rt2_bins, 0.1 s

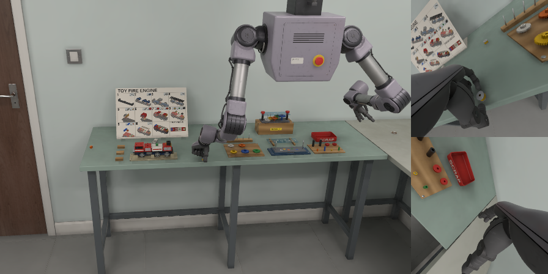R 321 -551 192, -23 -61 -76, 95 2 -30, 96, tips 15 -12 123, 26 105 124, 5 106 125, -16 106 122, -40 102 103. L 283 352 3, 0 0 -100, -98 -22 0, 19, tips 16 -23 108, 23 -70 109, 5 -44 74, -11 -40 66, -27 -38 60. Base. Camera -1591 606 934, 91 -13 -39, -13 -99 2

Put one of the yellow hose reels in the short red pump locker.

0 128 128 128 128 128 128 0 128 128 128 128 128 128 128 128 128 128 128 128 128 128 128 128 128 128 128 128 128 205 128 128 128 128 128 128 128 128 128 128 128 128 128 128 128 128 128 128
